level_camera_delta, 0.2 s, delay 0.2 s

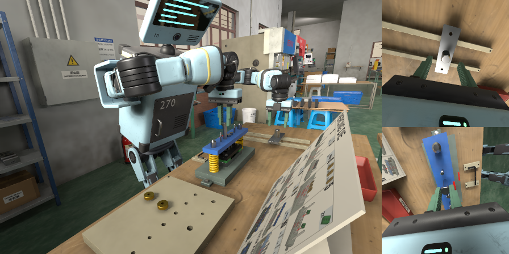R 115 190 686, -1 100 0, -81 0 58, 20. L 421 283 930, 0 100 0, 81 0 -59, 62. Base. Camera 377, -2 28 96, 100 6 0

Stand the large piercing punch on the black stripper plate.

R500510500500500500480 B500500500
